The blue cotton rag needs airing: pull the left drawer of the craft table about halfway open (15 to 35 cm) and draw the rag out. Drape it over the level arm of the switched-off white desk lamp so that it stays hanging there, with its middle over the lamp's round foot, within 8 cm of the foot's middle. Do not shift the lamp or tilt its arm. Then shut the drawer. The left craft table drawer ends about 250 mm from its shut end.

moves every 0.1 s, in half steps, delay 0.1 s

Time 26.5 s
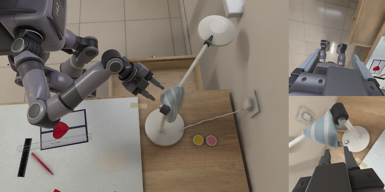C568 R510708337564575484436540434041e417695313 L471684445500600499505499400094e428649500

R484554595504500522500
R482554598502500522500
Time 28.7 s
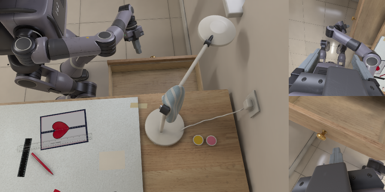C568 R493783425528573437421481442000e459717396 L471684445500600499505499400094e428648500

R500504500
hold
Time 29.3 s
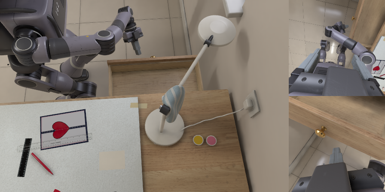C568 R492786424529571435421480443000e458718396 L471684445500600499505499400094e428648500

R504500412496502501500
R505500408494504500500
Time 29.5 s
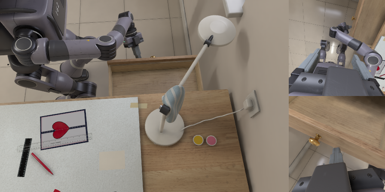C568 R493786416528570435420480443000e460717389 L471684445500600499505499400094e428648500

R507500386489508499500
R507500386487510499500
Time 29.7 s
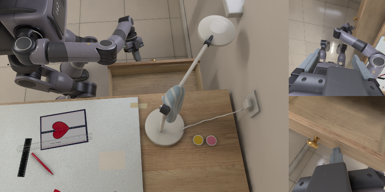C568 R493786408528570435420479443000e461715382 L471684445500600499505499400094e428648500

R506500391485512500500
R506498389484512500500
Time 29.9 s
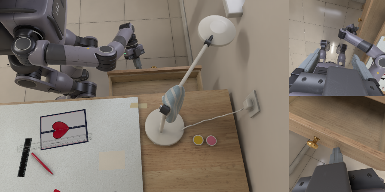C568 R494786398527568432419478446000e461714375 L471684445500600499505499400094e428648500

R505498387482512501500
R506498389481512499500
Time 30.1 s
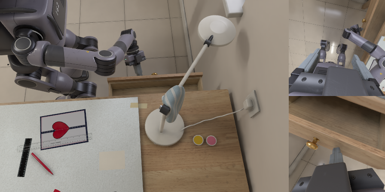C568 R495786388525565428417476449000e460713369 L471684445500600499505499400094e428648500

R506498391479514499500
R505498391475516500500
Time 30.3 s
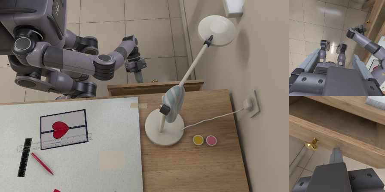C568 R495786378523561424416473453000e459713364 L471684445500600499505499400094e428648500

R506496395473516499500
R504496412479514497500
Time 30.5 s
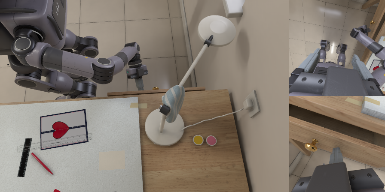C568 R496787368519556419414470459000e458713361 L471684445500600499505499400094e428648500

R502496429487510497500
R501496442492506500500
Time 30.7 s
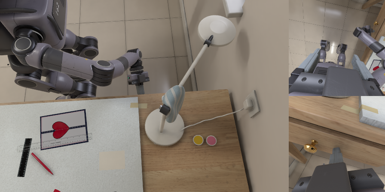C568 R496787359516550415412468465000e458714359 L471684445500600499505499400094e428648500

R500496446
R500496461
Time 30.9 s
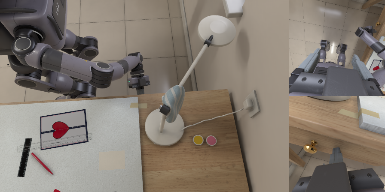C568 R497787355514548414411467467000e457714357 L471684445500600499505499400094e428648500

hold
hold
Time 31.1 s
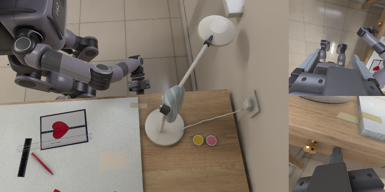C568 R497787352514548413411467467000e456713355 L471684445500600499505499400094e428648500

R498494509496502499510
R497494534496502499521
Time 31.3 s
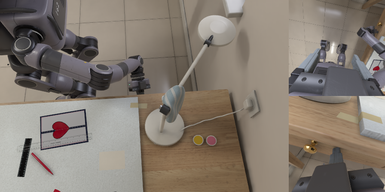C568 R497787351514548413411467467000e456713355 L471684445500600499505499400094e428648500

R495494569
R495492584500502500540
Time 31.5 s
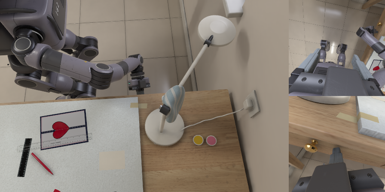C568 R497786353514547413411467468000e457714357 L471684445500600499505499400094e428648500

R495486590500500500540
R495480584500500500540
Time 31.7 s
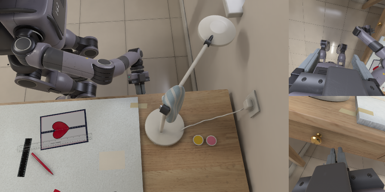C568 R496785363513547413411467469024e459715363 L471684445500600499505499400094e428648500

R498480571500500500530
R499484552
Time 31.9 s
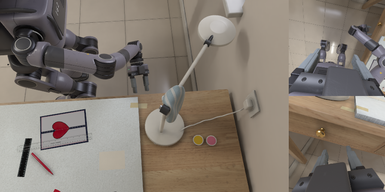C568 R495783372514547413411467469065e460715369 L471684445500600499505499400094e428648500

R499492529
hold
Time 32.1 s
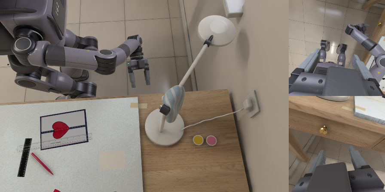C568 R495781378514547413411467469070e460715373 L471684445500600499505499400094e428648500

hold
R500500500
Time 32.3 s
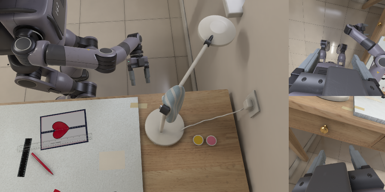C568 R495781379513547413411467469070e460715374 L471684445500600499505499400094e428648500

hold
hold
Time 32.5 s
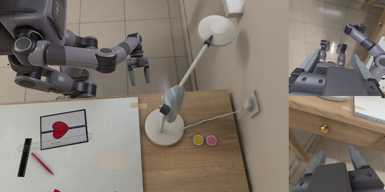C568 R495781379514547413411467469070e460715374 L471684445500600499505499400094e428648500

hold
hold
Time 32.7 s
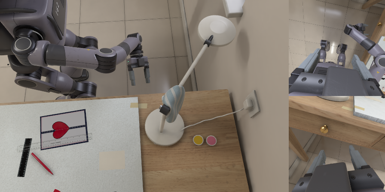C568 R495781380514547413411467469070e460715374 L471684445500600499505499400094e428648500

hold
hold
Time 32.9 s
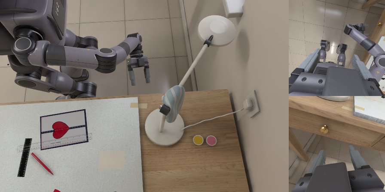C568 R495781380514547413411467469070e460715374 L471684445500600499505499400094e428648500

done
